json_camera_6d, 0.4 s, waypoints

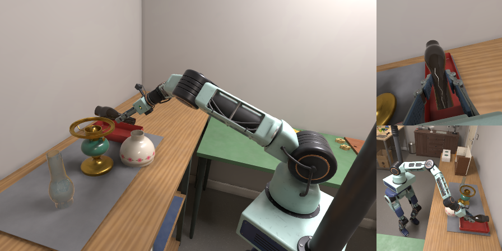R -329 -41 1073, -81 41 42, 22 -45 87, 41. Base. Camera 604, 10 -89 -45
{"arm": {"position": [-0.329, -0.041, 1.073], "rotation": [-0.541, -0.794, -0.276, 0.220, -0.451, 0.865], "gripper": 0.041}, "base": [0.000, 0.000, 0.000]}

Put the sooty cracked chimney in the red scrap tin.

{"arm": {"position": [-0.329, -0.030, 1.078], "rotation": [-0.535, -0.806, -0.252, 0.232, -0.427, 0.874], "gripper": 0.031}, "base": [0.000, 0.000, 0.001]}
